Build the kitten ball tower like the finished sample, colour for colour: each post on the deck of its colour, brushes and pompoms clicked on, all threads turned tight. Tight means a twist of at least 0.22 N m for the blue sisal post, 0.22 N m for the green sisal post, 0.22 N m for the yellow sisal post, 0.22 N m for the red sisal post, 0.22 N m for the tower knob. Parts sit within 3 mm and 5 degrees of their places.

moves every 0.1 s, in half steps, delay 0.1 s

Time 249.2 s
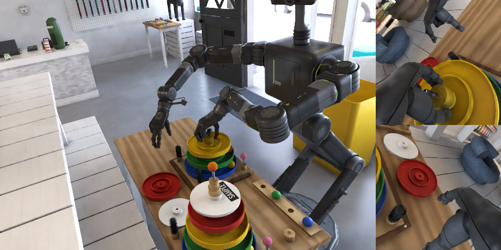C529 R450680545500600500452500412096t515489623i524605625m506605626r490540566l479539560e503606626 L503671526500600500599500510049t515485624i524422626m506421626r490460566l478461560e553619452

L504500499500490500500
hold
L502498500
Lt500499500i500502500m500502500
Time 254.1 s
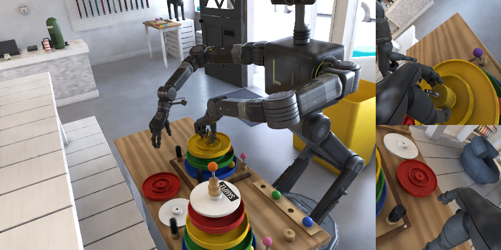C529 R450680545500600500452500412096t515489623i524605625m506605626r490540566l479539560e503606626 L503671526500600500567499426048t515485625i524422626m506422625r490460565l479461559e558606441

L500496498500448502500
L500494500500466502500
hold
hold
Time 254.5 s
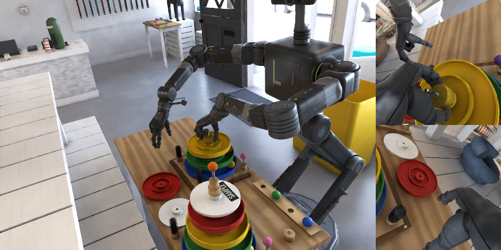C529 R450680545500600500452500412096t515489623i524605625m506605626r490540566l479539560e503606626 L503671526500600500586500449048t515485625i524422626m506422625r490460566l479461560e558610442

hold
L502500498500502500500t500495500i500506499m500504500
L502500498500504500500m500505500
L502498500500504500500t500495500i500506500m500505500
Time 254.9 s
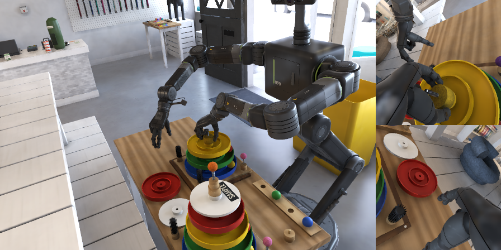C529 R450680545500600500452500412096t515489623i524605625m506605626r490540566l479539560e503606626 L503671526500600500586500449042t515482625i524426625m506425625r490460566l479461560e558610442

L502496500500506500500t500501500i500504500m500505500
L502498500500514500500i500499500m500505500
L504498497500526500500t500492498i499503499m500502499
L504498497500542500500t502475494i498510498m500508497r500500498l500499498
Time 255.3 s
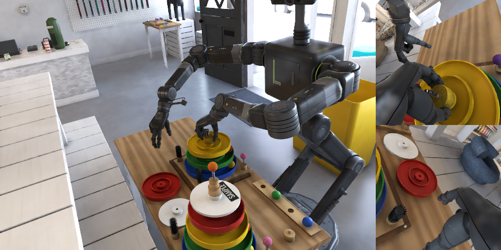C529 R450680545500600500452500412096t515489623i524605625m506605626r490540566l479539560e503606626 L503671526500600500580500441039t515482624i524427625m506428625r490460566l479461560e558609441

L504498497500556500500t502470492i498515497m500512495r500500497l501500497
L502496500500558500500t501473493m500513496r500500497l501500497
L502496500500556502500i499516497m500514496r500500497l501499497
L502496500500554502500t500472492i498517496m500515495r500500497l501500497
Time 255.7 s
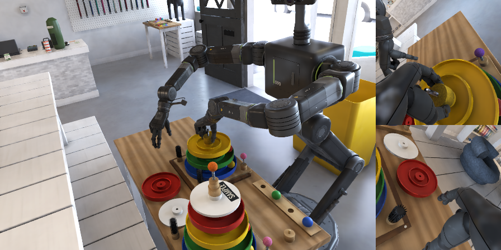C529 R450680545500600500452500412096t515489623i524605625m506605626r490540566l479539560e503606626 L503671525500600500553500415036t517479624i524428625m506429625r490460562l479461556e558608441

L504496499500554500500t500467489i498518495m500516494r500500497l500500498
L504496499500554500500t500464487i498520494m499517493r500499497l500500498
L504496499502554500500t500462486m499518493r500499497l500499498
L504496499502542502500i498521494l500499498
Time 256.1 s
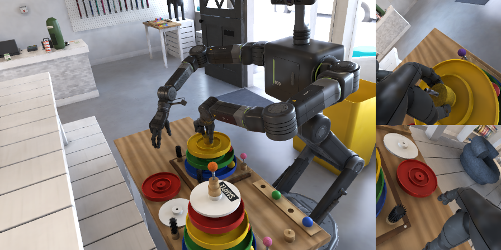C529 R450680545500600500452500412096t515489623i524605625m506605626r490540566l479539560e503606626 L503672525500600500519500402034t519478624i524429626m505430625r490459558l479460553e557614444

L504496499500528502500t497463487r500499498
L504498499500492500500
Lt495463486r499499499l500499499
hold
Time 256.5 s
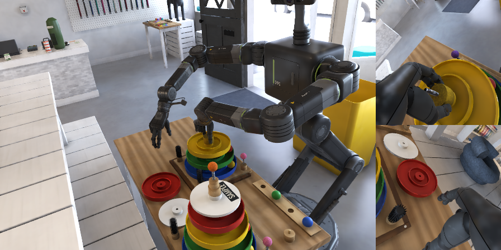C529 R450680545500600500452500412096t515489623i524605625m506605626r490540566l479539560e503606626 L503672525500600500516500401034t518478624i525429626m504430625r490458556l478459552e557615445

L502498500500502500500
Li497520494r500499499
Lt497475493i498513497m501512496r500499500
L502496500500502502500t499494499i499503499m500503499r500500501
Lt500501500i500499500m500499500r500501500
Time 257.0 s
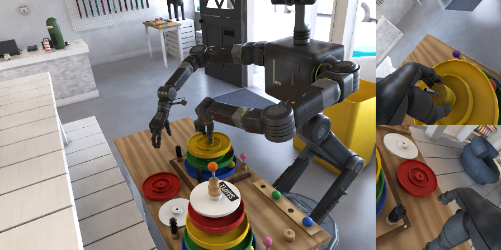C529 R450680545500600500452500412096t515489623i524605625m506605626r490540566l479539560e503606626 L503671525501600500516500401035t517479624i525429626m504429625r490458556l478458551e557614445

Lt500501500i500499500m500499500
Lt499501500i500498500m500498500
Lt499501500i500498500m500498500
L502492498500502500500t498506500i500494500m500493500r500501502l500501501
L502478498t497506500m501493500r500501504l501503503
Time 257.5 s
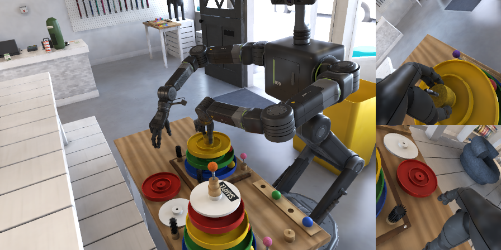C529 R450680545500600500452500412096t515489623i524605625m506605626r490540566l479539560e503606626 L503671525500600500515500401041t518482625i525426626m504427625r490459556l478459551e557614445

L502454500t498503500i499497500m502496500r500501507l501502505
L504420499500502500500t499500500m502500500e497456494
L512400490500506500500l500500502e502446487
L534410461500508500500t499499500r500500502l500500502e523454461
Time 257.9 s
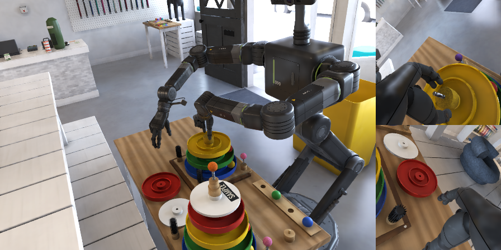C529 R450680545500600500452500412096t515489623i524605625m506605626r490540566l479539560e503606626 L503663525500600500514500401051t516487625i524421626m506421625r490460562l479461556e556610444

L556442431500510500500r500500502e547476436
L573484409500512500500r500500502l501500502e565496423
L582514402500512500500r500500502
L584536401500512498500l500500502
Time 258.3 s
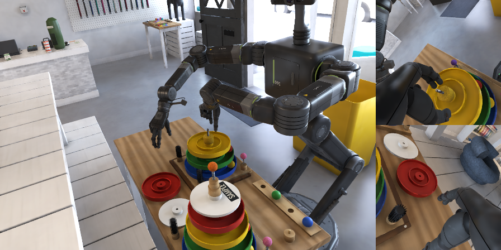C529 R450680545500600500452500412096t515489623i524605625m506605626r490540566l479539560e503606626 L514651511499600500506500400050t515486625i524421626m506421625r490460565l479461558e569605429

L582540404500512498500
L580544406500512498500e595524440
L578546406500512500500e596518448
L578548406500512500500e598516456
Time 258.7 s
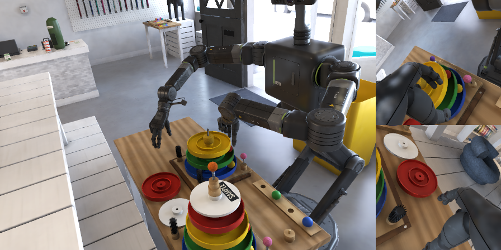C529 R450680545500600500452500412096t515489623i524605625m506605626r490540566l479539560e503606626 L531659492499600500498500400049t515486625i524421626m506421625r490460566l478461560e588610416

L578550404500512498500e601516461
L576548407500512498500e596512470
L577550409500512498500e597508476
L577552409500512500500e594502483
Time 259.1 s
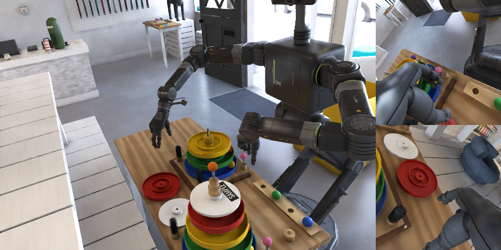C529 R450680545500600500452500412096t515489623i524605625m506605626r490540566l479539560e503607626 L544668475499600500491500400049t515486625i524421626m506421625r490460566l478461560e604612411

L577552409500512500500
L576552407500512498500
L577552409500512498500
L577554409498512500500
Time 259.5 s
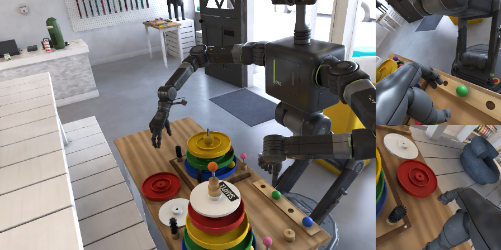C529 R450680545500600500452500412096t515489623i524605625m506605626r490540566l479539560e503607626 L562681453500600501482501402049t515486625i524421626m506421625r490460566l478461560e626613408

L575554411498512500500
L572556414498512500500
L563552423500510500500
L543542447
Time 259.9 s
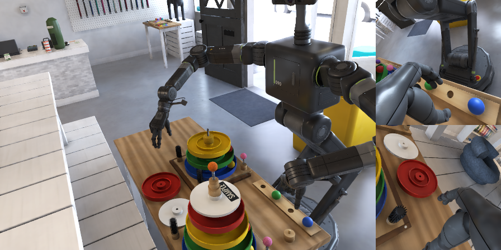C529 R450680545500600500452500412096t515489623i524605625m506605626r490540566l479539560e503607626 L575691437499600500475500403049t515486625i524421626m506421625r490460566l478461560e635612409

L525528469498504498500
L510514490
hold
L500498502
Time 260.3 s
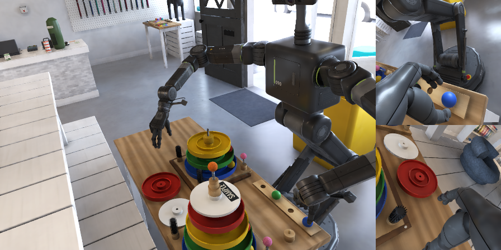C529 R450680544500600500452500412096t515489623i524605625m506605626r490540566l479539560e503607626 L582698429500600500471500404049t515486625i524421626m506421625r490460566l478461560e637613409

hold
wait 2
L498498502
L497498505
hold
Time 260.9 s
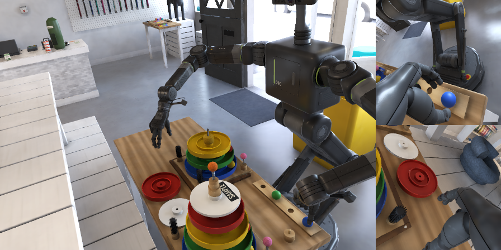C529 R450680545500600500452500412096t515489623i524605625m506605626r490540566l479539560e503606626 L581698429500600500471500404049t515486625i524421626m506421625r490460566l478461560e637613409

hold
hold
L504514499t500498500i500501500m500501500
L504532499
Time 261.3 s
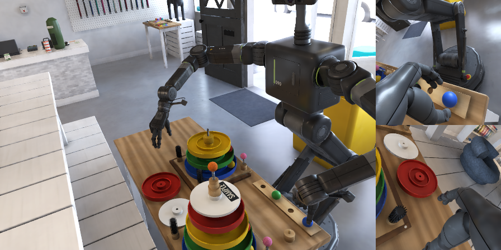C529 R450680545500600500452500412096t515489623i524605625m506605626r490540566l479539560e503606626 L581698430500600500471500404049t515486625i524421626m506421625r490460566l478461560e637613409

L504542501t500499500e484510499
L502538502
L500522500
hold
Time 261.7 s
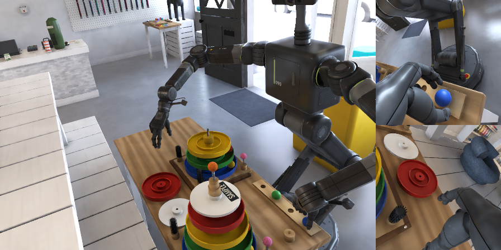C529 R450680545500600500452500412096t515489623i524605625m506605626r490540566l479539560e503607626 L581706430500600500471500404047t515484625i524422626m506422625r490460566l478461560e634616409

hold
hold
Lt500495500i500506500m500505500
L500498502500496500500
Lt500495500i500506500m500505500
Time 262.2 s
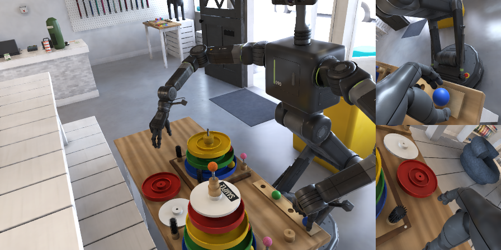C529 R450680545500600500452500412096t515489623i524605625m506605626r490540566l479539560e503607626 L582706430500600500471500404045t515483625i524424626m506424625r490460566l478461560e634616409

L502498500500496500500t500495500i500506500m500505500
L502498500500496500500t500495500i500506500m500505500
L500498502500494500500t500495500i500506500m500505500
L500498502500494502500t500498499i500502499m500501499
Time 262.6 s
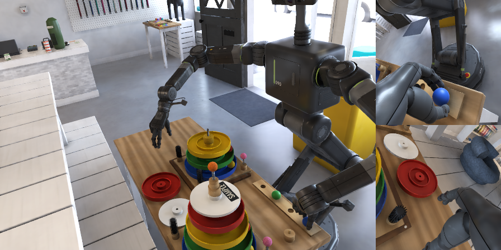C529 R450680545500600500452500412096t515489623i524605625m506605626r490540566l479539560e503607626 L582706430500600500475500403032t515478625i524432626m506430626r490460566l478461560e634615409

L500498500500496502500t501492498i499504498m500503498r500500499l501500499
L502498500500498500500t501485497i499506498m500505498r500500497l501500497
L500498502t502482496i499508498m500507498
Lt501484496r500500497l501500497
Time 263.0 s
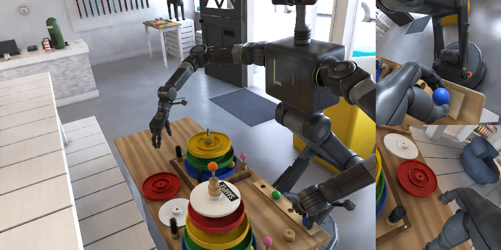C529 R450680545500600500452500412096t515489623i524605625m506605626r490540566l479539560e503607626 L582706429500600500477500403030t515477624i524432625m506431625r490460565l479461558e635615409

L500498502t501484496i499509498m500508498r500500497l501499497
Lr500500497
L500490502500498500500r500500497l500500498
L499474504500496500500i498509498r500500497l500500498
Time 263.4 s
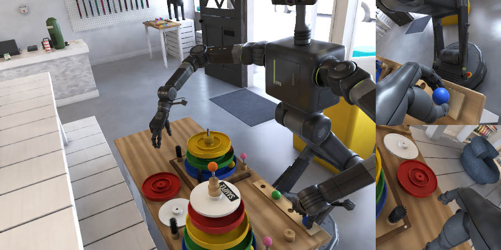C529 R450680545500600500452500412096t515489623i524605625m506605626r490540566l479539560e503607626 L581706430500600500477500403029t515476624i524433625m507431625r490460561l479460555e635615409

L486456525500492500500
L468446559500486500500
L452444584500480500500t502484496r500499498l500499499
L445444598500478500500
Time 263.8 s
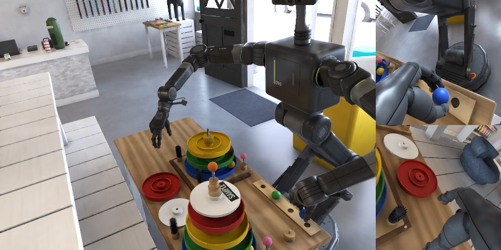C529 R450680544500600500452500412096t515489623i524605625m506605626r490540566l479539560e503607626 L577698437500600500485500401029t515476624i524432626m507431625r490460558l479460553e636613409

L441446602500478500500e469498496
L438446607500476502500r499499499l500499499e457498496
L440450605500476500500
L440450606502476500500
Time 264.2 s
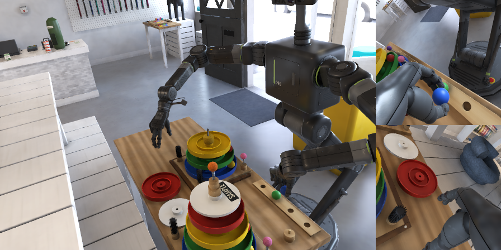C529 R450680545500600500452500412096t515489623i524605625m506605626r490540566l479539560e503607626 L565687458500600499501499400029t515476624i524432626m507431625r490459557l478459551e628613408

L440450606502476500500r500498499
L440450605500474502500
L442452604500474502500e411500512
L440452605500476502500e402496518
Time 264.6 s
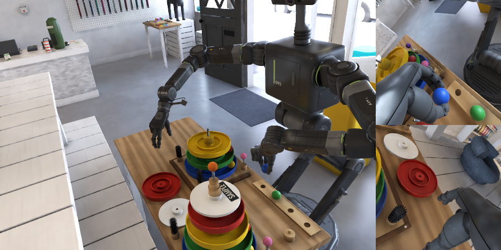C529 R450680545500600500452500412096t515489623i524605625m506605626r490540566l479539560e503607626 L552677479500600499518499402029t515476624i524432626m507431625r490457556l478458551e611615410

L440454606502476500500e393494526
L440456606502474500500
L441458608500474500500
L440458606500476500500
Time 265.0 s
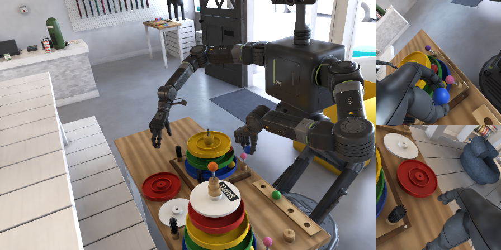C529 R450681545500600500452500412096t515489623i524605625m506605626r490540566l479539560e503607626 L541669498500600500532500405029t515476624i524432626m507431625r490457556l478458551e594614414

L440462606500476502500
L439468609502474502500
L442486604502476502500e406498584
L445512598500476500500
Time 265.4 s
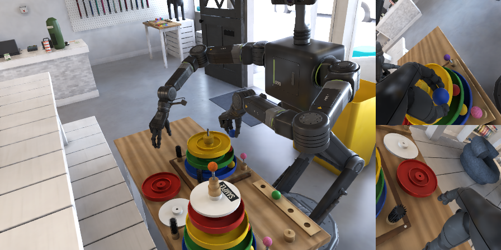C529 R450680545500600500452500412096t515489623i524605625m506605626r490540566l479539560e503606626 L528662520500600500548500412029t515476624i524432626m507431625r490457556l478458551e571613428

L460532570500480500500
L480540536500486502500
L497534507500492502500
L504518497
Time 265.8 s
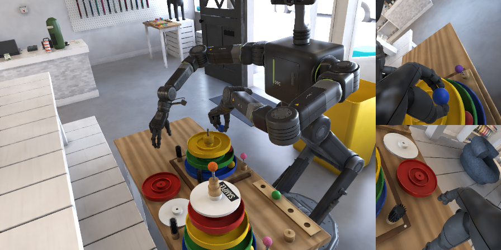C529 R450680545500600500452500412096t515489623i524605625m506605626r490540566l479539560e503606626 L519668536500600499559500420029t515476624i524432626m507431625r490457556l478458551e559618442

hold
hold
hold
hold
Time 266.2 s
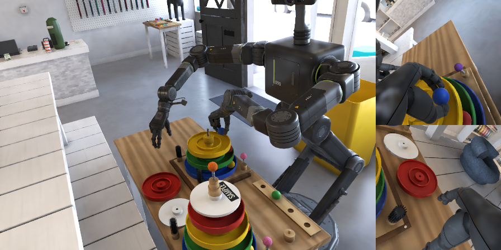C529 R450680545500600500452500412096t515489623i524605625m506605626r490540566l479539560e503606626 L519669536500600500560500420029t515476624i524432626m507431625r490457556l478458551e560618442

hold
L505498495
hold
hold
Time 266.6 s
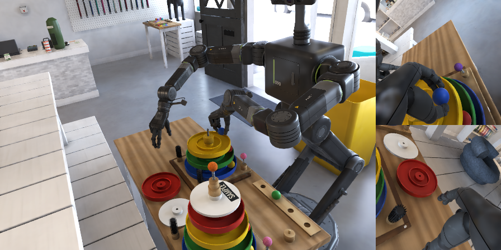C529 R450680545500600500452500412096t515489623i524605625m506605626r490540566l479539560e503606626 L519669535500600500560500420029t515476624i524432626m507431625r490457556l478458551e560618441

hold
L502510500
L502520502
L502526502
L502524500
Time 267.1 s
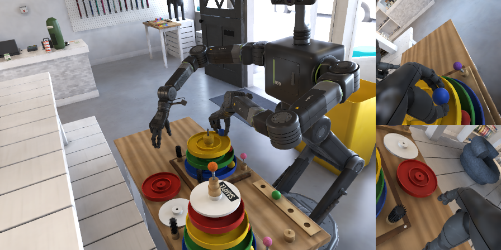C529 R450680545500600500452500412096t515489623i524605625m506605626r490540566l479539560e503606626 L519672536500600500560500420029t515476624i524432626m507431625r490457556l478458551e560620442

L502516500
hold
hold
L504502497
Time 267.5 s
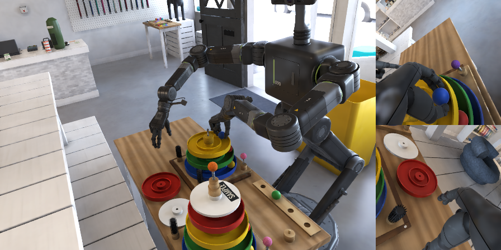C529 R450680545500600500452500412096t515489623i524605625m506605626r490540566l479539560e503606626 L519675536500600500560500420029t515476624i524433625m507432625r490457556l478458551e560622442

hold
R502496491 Lt501492499i500504499m500504499
R500492480 L504502499500498500500t500501500i500501500m500501500
R500498453 Li500499500m500499500
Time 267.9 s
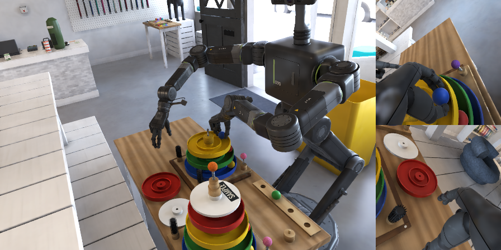C529 R450680544500600500452500412096t515489623i524605625m506605626r490540566l479539560e503606625 L519675536500600500560500420030t515477625i524433626m507431625r490457556l478458551e561622442

R496512423 Lt500501500i500498500m500498500
R496530401 L502498498t500501500i500497500m500497500
R494538391e473522399 Lt500502500i500497500m500497500
R496542389 L502488498500498500500t500507500i500491500m500492500r500501504l500500502
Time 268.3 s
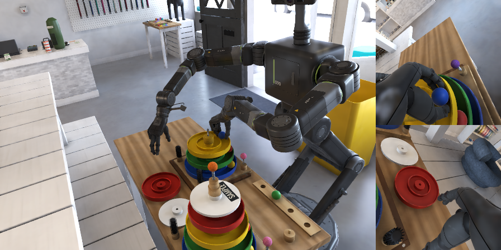C529 R449683531500600500452500412096t515489623i524605625m506605626r490540566l479539560e499609614 L519675536500600500561500420034t515479625i524430626m507429625r490457556l478458551e561622442

R494542389 L502474500t500510500i500488500m500489500l500501503
R495546393 L503446495500496500500r500503504l501502506
R496548399 L504414489500492500500t500504500m500496500r500501505e496446489
R497544419 L503410461500488500500r500501505l500500503e512442467
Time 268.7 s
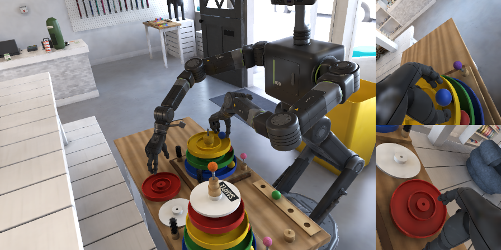C529 R447694506501600500452501412096t515489623i524605625m506605626r490540566l479539560e497618586 L519668535500600500562500422055t515488625i524418626m507418625r490460561l479460556e560616441

R499536447 L502432420500484500500r500500504l500500502e540456442
R500526476 L502470390500482500500l500500502e567480423
L500496378500482500500e581494420
R502500498 L502516376500482500500r500500501e588504427
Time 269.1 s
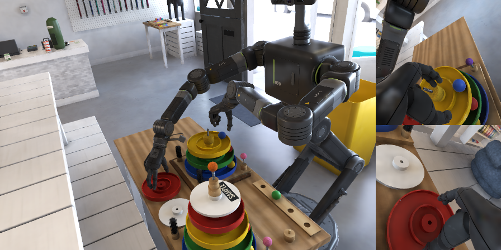C529 R447701496500600500452500412096t515489623i524605625m506605626r490540566l479539560e499623577 L519657521500600500570500428056t515489625i524418626m507418625r490460565l478460559e567610431

L502528380500482500500l500501501e588508437
L501536382500482500500
L502546386500482500500
L501556392500482500500
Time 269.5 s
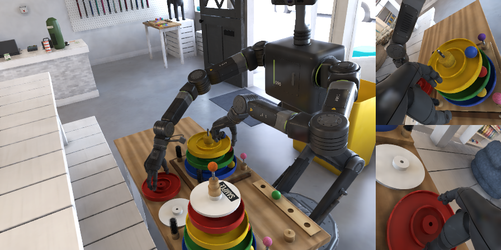C529 R447701496500600500452500412096t515489623i524605625m506605626r490540566l479539560e499624576 L519663493500600500579501439056t515489625i524418626m507418625r490460566l478461560e590613416

L500570402498482500500
L500586421498484498500
L502598445500484500500
L502590469500486500500e515536505
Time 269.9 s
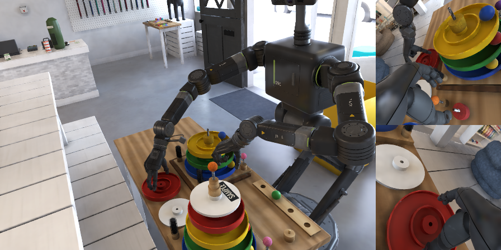C529 R447701496500600500452500412096t515489623i524605625m506605626r490540566l479539560e499624576 L519679474500600500586500449056t515489625i524418626m507418625r490460566l478461560e600620413

L502566487498490500500e503528508
L500536500498494500500e497514505
L501516504e498510502
hold
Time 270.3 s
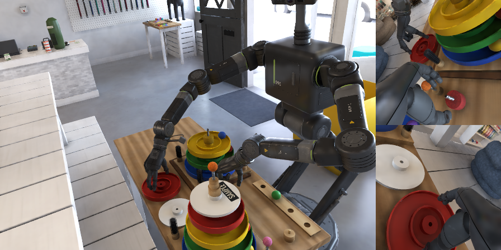C529 R447701496500600500452500412096t515489623i524605625m506605626r490540566l479539560e499624576 L519692471500600500589500455056t515489625i524418626m507418625r490460566l478461560e601623414

hold
hold
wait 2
R501498504 L499496504
hold
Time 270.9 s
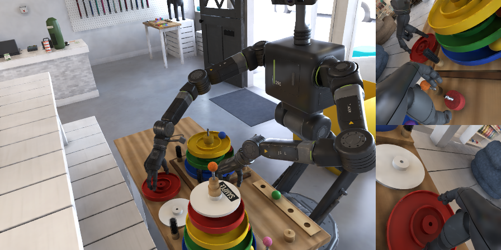C529 R447701496500600500452500412096t515489623i524605625m506605626r490540566l479539560e499624576 L519691472500600500589500455056t515489625i524418626m507418625r490460566l478461560e601624414

hold
hold
R502510502 L502498502
R502524500
R502532500
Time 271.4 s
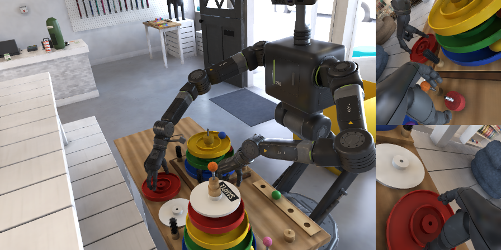C529 R447703496500600500452500412096t515489623i524605625m506605626r490540566l479539560e500625575 L519691472500600500589500455056t515489625i524418626m507418625r490460566l478461560e600624414

R500530502
R500518502
hold
hold
